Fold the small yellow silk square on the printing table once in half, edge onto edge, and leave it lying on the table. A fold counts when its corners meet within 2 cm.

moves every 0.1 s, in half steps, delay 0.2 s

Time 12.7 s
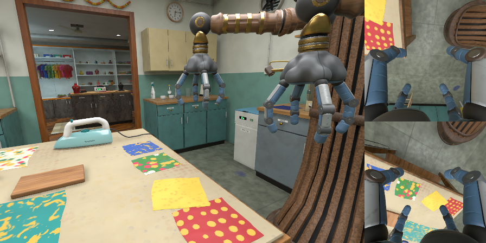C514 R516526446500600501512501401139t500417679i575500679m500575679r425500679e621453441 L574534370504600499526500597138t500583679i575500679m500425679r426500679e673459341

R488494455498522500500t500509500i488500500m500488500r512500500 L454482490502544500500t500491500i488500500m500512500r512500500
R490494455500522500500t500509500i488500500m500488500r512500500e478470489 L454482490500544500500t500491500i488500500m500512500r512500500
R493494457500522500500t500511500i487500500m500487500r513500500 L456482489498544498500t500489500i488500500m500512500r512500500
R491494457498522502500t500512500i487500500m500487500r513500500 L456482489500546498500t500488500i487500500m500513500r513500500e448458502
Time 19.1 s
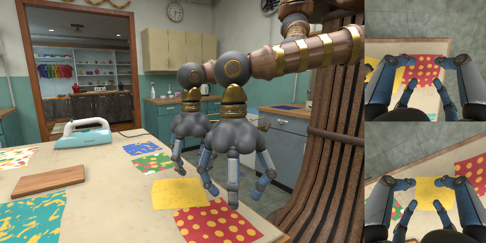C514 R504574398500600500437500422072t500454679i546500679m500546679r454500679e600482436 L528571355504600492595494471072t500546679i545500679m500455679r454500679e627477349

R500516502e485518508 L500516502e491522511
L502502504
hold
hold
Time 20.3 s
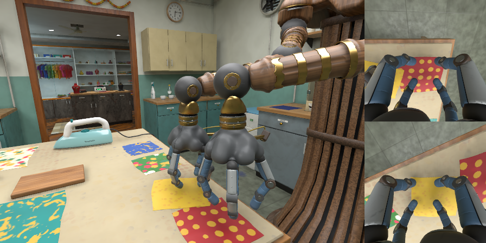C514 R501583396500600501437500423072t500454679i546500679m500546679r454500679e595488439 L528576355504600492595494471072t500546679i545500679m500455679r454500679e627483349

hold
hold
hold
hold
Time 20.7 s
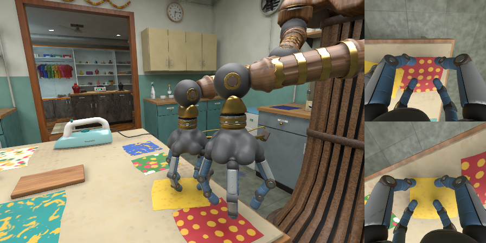C514 R501585396500600500437500423072t500454679i545500678m500546679r454500679e593489440 L528576355504600492595494471072t500546679i545500679m500455679r454500679e627483349

R502500504
R502504504
R502508504
Ri501500501
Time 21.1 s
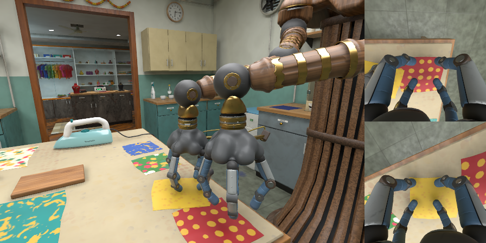C514 R501585396500600500437500423072t500454679i545500678m500545679r454500679e593489440 L528576355504600492595494471072t500546679i545500679m500455679r454500679e627483349

hold
R502506504
hold
hold
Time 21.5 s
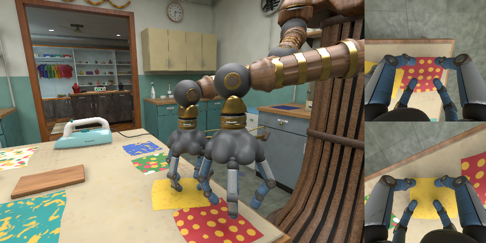C514 R501585396500600500437500423072t500454679i545500678m500545678r454500679e593489441 L528576356504600492595494471072t500546679i545500679m500455679r454500679e627483350

Rm500501501
hold
Rr499500501
hold
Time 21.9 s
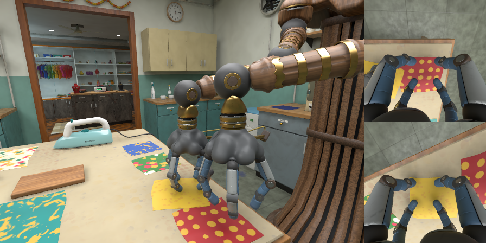C514 R501585396500600500437500423071t500454679i545500679m500545679r454500679e593489441 L528576356504600492595494471072t500546679i545500679m500455679r454500679e627483350

Rt500501501i502501502
R503506506
R503506510500496500500i502501501
R504506518500492500500m500501500
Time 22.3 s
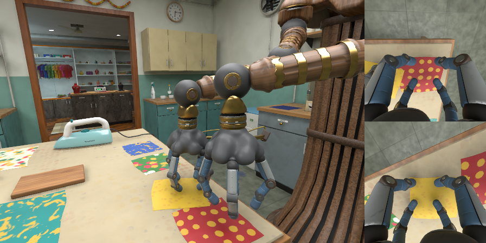C514 R501585396500600500437500423071t500454679i545500679m500545679r454500679e593489441 L528576355504600492595494471072t500546679i545500679m500455679r454500679e627483350

R507506527500486502500t500499500m500501500
R510504533500482502500
R513504537500478500500
R513506537502476500500t500498500i502498501m500499500r499500500
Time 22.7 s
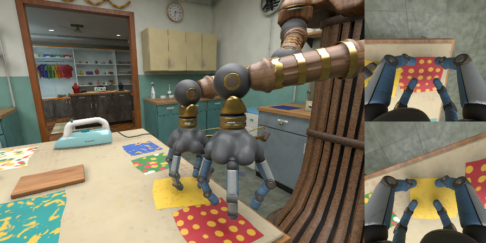C514 R502585400500600499445499417071t500456679i546501679m500546679r454500679e597491439 L528576355504600492595494471072t500546679i545500679m500455679r454500679e627483349

R512506535502476500500
R512506533500478500500t500498500
R512506529500480500500t500498500i502498500
R511506523502482500500
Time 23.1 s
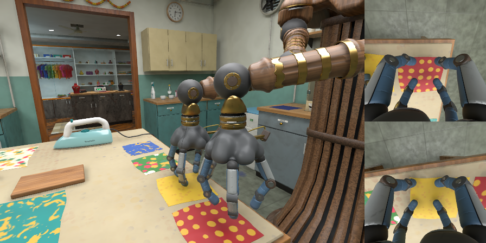C514 R504585405500600500459500409072t500455679i546501679m500546679r454500679e601493438 L528576356504600492595494471072t500546679i545500679m500455679r454500679e627483349

R508506517502486500500
R508506513500492500500r499499500
hold
hold
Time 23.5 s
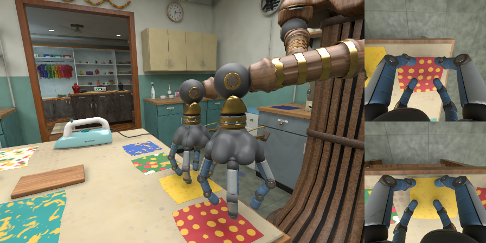C514 R505585409500600499470499405072t500454679i546500679m500545679r454501679e605496438 L528576355504600492595494471072t500546679i545500679m500455679r454500679e627483349

hold
R504486503m500501500
R503466506 L499498504
R491456509502500502500t500501500i499500500 L490496519
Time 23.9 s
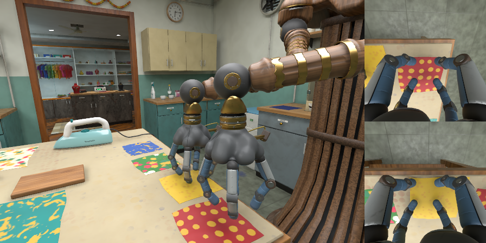C514 R506585409500600500470500405072t500454679i546500679m500545679r454500679e605496438 L528576355504600492595494471072t500546679i545500679m500455679r454500679e627483350

R480460517504500501500i499501500 L480496535
R467476524506500501500r501500500 L466498553
R459494527506500503500 L456498564
R455500530506500503500m500499500e448488523 L454498568
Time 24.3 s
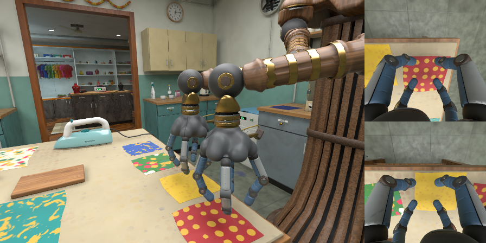C514 R502577411499600502470501405072t500454679i546500679m500546679r454500679e605494436 L524576360504600492596494471072t500546679i545500679m500455679r454500679e624483352

R459500529506500503500 L458498564
R472496520504500503500 L468496548500500500500
R483496512 L482498532
R493496507502500502500 L496498515
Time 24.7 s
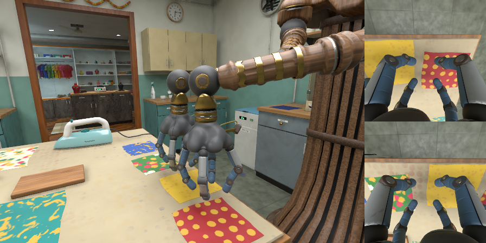C514 R493577417497600507470506405072t500454679i546500679m500546679r455500679e596492440 L514576374504600492595494471072t500546679i545500679m500455679r454500679e614483366

L502498504
hold
hold
R502498502
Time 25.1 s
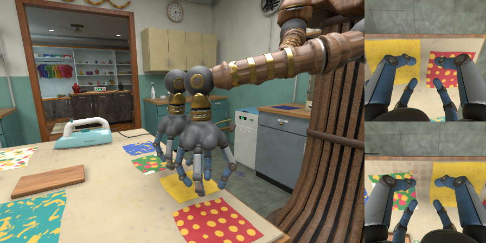C514 R491577418496600509470507405071t500454679i546500679m500545679r455500679e594492441 L512576377504600492595494471072t500546679i545500679m500455679r454500679e611483371

hold
hold
R504498500 L504496500
Le490492513
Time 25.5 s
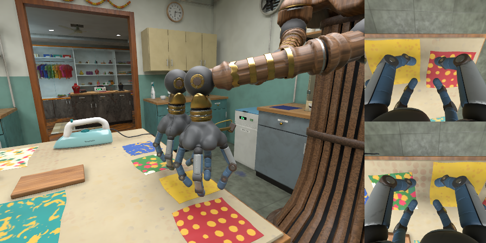C514 R491577418496600509470507405071t500454679i546500679m500545679r455500679e594492441 L512576377504600492595494471072t500546679i545500679m500455679r454500679e611483371

hold
hold
hold
R502508502 L503510506500502500500
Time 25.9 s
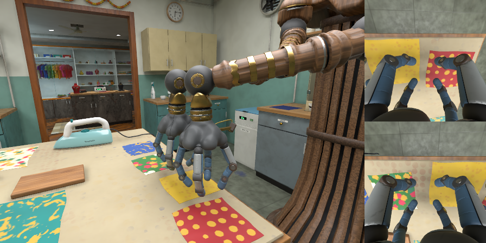C514 R491577418496600509470507405071t500454679i546500679m500545679r455500679e594491441 L512576376504600492595494471072t500546679i545500679m500455679r454500679e611481370

R504520500498500500500 L503522508
R504526500 L503530508
R504526501 L503528506
R504520503 L504522503
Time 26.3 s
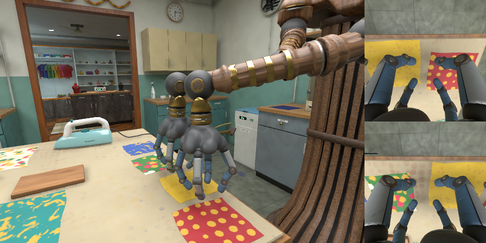C514 R491580418496600508470506405071t500454679i546500679m500545679r455500679e594492442 L512580377505600493595493470072t500546679i545500679m500455679r454500679e611483372

R502510504 L504512501
R502502502
hold
hold
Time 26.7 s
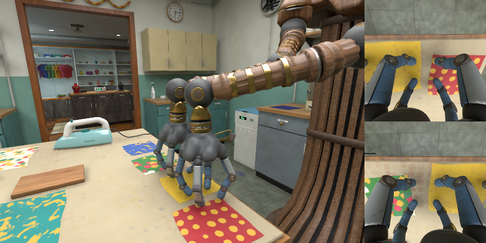C514 R491584418496600508470506405071t500454679i546500679m500545679r455500679e593494444 L512584377505600493595493470072t500546679i545500679m500455679r454500679e610485375

R502498502 L502498502
R502502502 L502502502
R502506504 L504506503
R502506504
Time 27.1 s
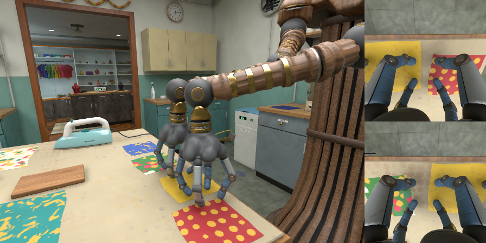C514 R491584417496600508470506405071t500454679i546500679m500545679r455500679e593494444 L512584377504600492595494470072t500546679i545500679m500455679r454500679e610485375

Rm500501500
L504504500m501499500
Li502500500
L504506501
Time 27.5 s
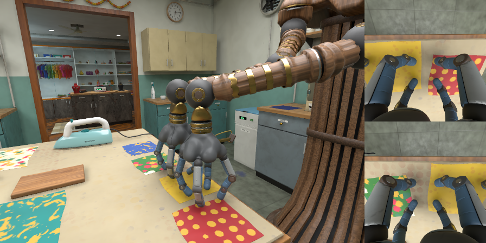C514 R492585417496600507470506405071t500454679i546500679m500545679r455500679e593495444 L512585377504600493595494470071t500546679i545500679m499455679r454500679e610486375

Lm501498501
R500506504500500502500
Ri500500501m501501501 Li502499501
R502504504
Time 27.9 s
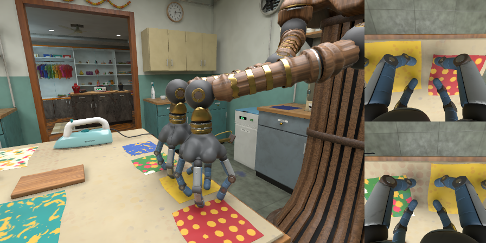C514 R491585417496600507470506405071t500454679i546500678m500545678r455500679e592495444 L512585377504600493595494470071t500546679i545500678m500455678r454500679e610486375

hold
Rt500502500i498500500m501498500r502500500 Lt500497500i500499501m501500501r503500500
R502506502t500505500i495500500m500495500r504500500 L504506503t500495500i497500501m500503501r505500500
R504508498r504500500 L503506508t500495500r505500500
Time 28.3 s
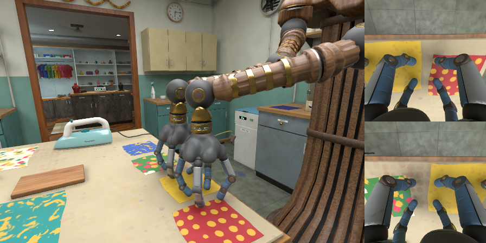C514 R492585417496600507470505405071t500454679i545500679m500545679r455500679e593495444 L512585377504600493595494470071t500546679i545500678m500455678r454500679e610486375

R506508497t500505500m500495500r504500500 L501508510t500495500i496499501m500504501r506500500
R506508497t500505500i497501500m501496500r504500500 L501508508t500495500i496498501m501504501r506500500
R506508497i497501501m501496501r504500500 L501508508t500495500i496498501m502504501r506500500
R506506499t500505500m501497501r504500500 L501508508t500495500i496498501m502504501r506500500
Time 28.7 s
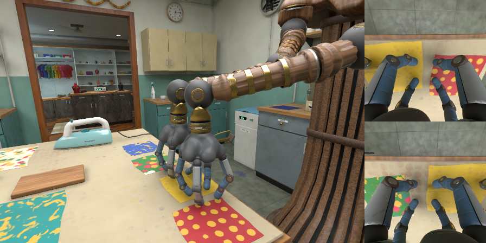C514 R492585416496600507470505405060t500460679i540499678m499540678r459500679e593495444 L512585379504600493595494470060t500540679i541502678m498460678r460500679e610486376

R506506499t500505500i498501501m501497501r504500500 L503508506498500500500t500495500i496498501m502503501r506500500
R506508499500500498500i497501501m502496501r504500500 L502508504t500495500i496497501m502503501r506500500
R506508499t500505500m502496501r504500500 L502508504500500500500t500495500i496497501m502503501r506500500
R506506499t500504500i498501501m502497501r505500500 L502508504t500495500i496497501m501504501r506500500
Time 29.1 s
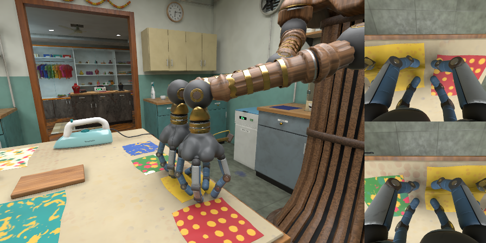C514 R492585415496600507470505405049t500466679i535498678m498535678r464500679e593495444 L511585380503600493595495470047t500533679i535503678m499466678r467500679e609486378

R506508499500500500500t500505500i497502501m502496501r505500500 L502508504t500495500i496497501m501503501r506500500
Rt500505500i497501501m502496501r505500500 L502508504t500495500i497498501m501503501r506500500
R506506499500500498500t500505500i498501501m502497501r505500500 L502508504500500500500t500495500i497498501m501503501r506500500
Rt500505500i497501501m502496501r505500500 L503508506t500495500i497498501m501503501r506500500
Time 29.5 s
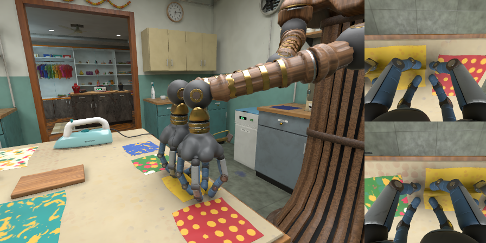C514 R493585414496600506470504405037t500472679i530499678m498529678r469500679e593495444 L510585381503600494595495470035t500527679i529502678m499472678r474500679e609486378

R504508500t500505500i497501501m502496501r505500500 L503508506500500500500t500495500i497498501m501503501r506500499
R506506499498500500500t500505500i497501501r505500500 Lt500495500i497498501m501503501r507500499
R506506501498500498500t500505500i497501501m502496501r505500500 L505506505500500500500t500495500i497498501m501503501r506500500
R506506499t500505500i497501501m502496501r505500500 L503506506502500502500t500495500i497498501m501503501r505500500
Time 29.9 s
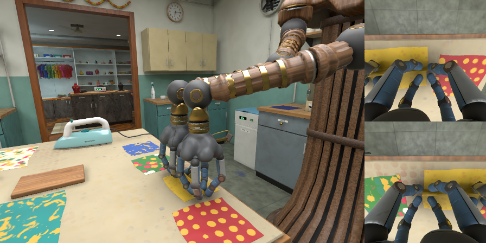C514 R493585413497600505470503405025t500478679i525499678m498523678r474500679e593494444 L510585381503600495595496470024t500521679i524502678m499478678r481500679e609486378

R506504499t500505500i497501501m501496501r505500500 L500504504t500495500i497498501m501503501r505500500
R506502499500500498500t500505500i497501501m501496501r505500500 L503502506t500495500i496498501m501503501r506499500
R504500501498500498500t500505500i497501501m501496501r506500500 L503500506500500500500t500495500i496499501m501504501
R504500501t500505500i496501501m501496501r506500500 L505498505502500500500t500494499i495499500m501504500r506500499
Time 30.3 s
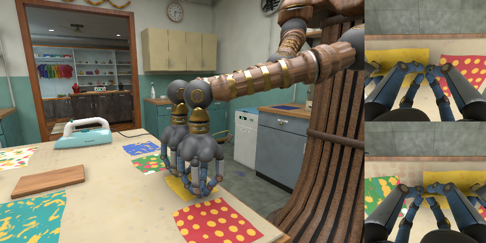C514 R494585413498600503470502405013t500484679i520499678m499517678r480500679e593494444 L510585382501600497595498469013t500515679i519501678m499482678r487500679e610487377

R504498501500500500500t500505500i496501500m501495500r506500499 L505498505502500502500t500494499i495499500m500505500r507500501
R504496503498500498500t500505500i495500500m501495500r506500499 L504496503t500494500i494500500m500506500r508501501
R502496504t500506500i495500500m500494500r507500499 L504494503502500500500t500494500i494500500r508500500
R500496504498500500500t500507499i494500500m500493500 L504496501502500500500t500491499i493500499m499508499
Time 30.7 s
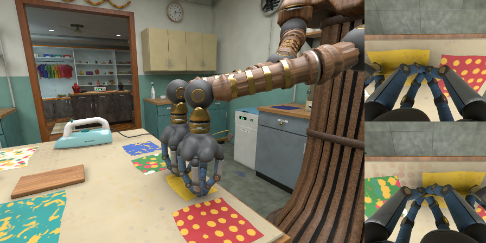C514 R494585413499600501470501405003t500489679i516500679m500512679r485500680e593494443 L510585382500600498595499470006t500511680i515500679m500485680r491499681e611487375

R502496502t500508500i493500499m500491500r509499498 L504496501502500502500t500490498i491500500m499510500
R504496501t500507499i491501498r504499497 Li490500500m499511499
Rt500506497i493501497m501494497r507499497 Li489500498m499512497
Rt500511494i489502494m501487494r513498493 Lt500488494i489500492m499514493r513502494
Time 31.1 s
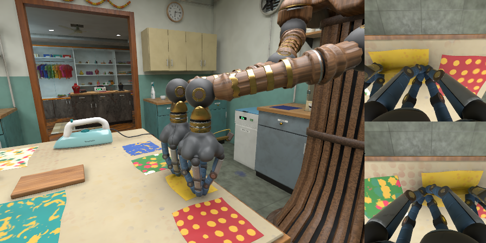C514 R494584413499600500470500405000t500491683i515498681m499510683r485501682e593494443 L510584382500600500595500469004t500510684i512500683m501487684r490498684e611487374

Rt500513494i487502493m502484493r515498493 Lt500485493i486501490m499517491r517501492
hold
hold
hold
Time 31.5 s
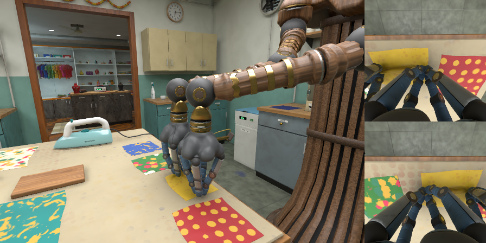C514 R494584413499600500470500405000t500491683i514498681m499510684r486501682e594494443 L510584382500600500595500469001t500509683i511500682m501488684r491498683e612487374

R502490502 L502488502
R502478502 L502478502
R502464504497500504500r515499492 L504466501497500504500
R504460503495500509500 L506460503495500509500
